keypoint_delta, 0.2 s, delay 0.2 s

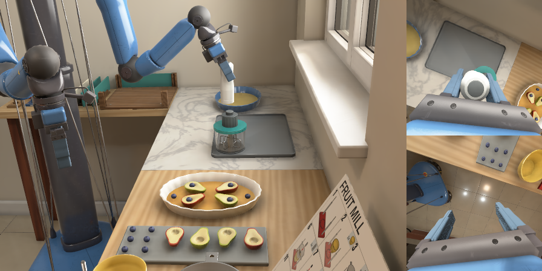R -360 438 939, 2 100 -1, 38 -2 -92, 94. L 69 414 1481, 42 91 6, 14 0 -99, 49. Base. Camera 671, -2 40 92, 100 5 0

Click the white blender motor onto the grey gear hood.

R500500500 L503486450490500490512501472 B500500500
